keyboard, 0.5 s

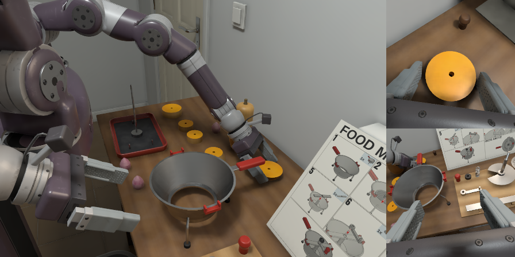R -113 341 342, 78 55 31, 34 5 -94, 94. L 218 552 671, 60 73 -32, -47 0 -88, 92. Base. Camera 574, 0 52 85, 100 0 0

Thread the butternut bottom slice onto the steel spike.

L> x12
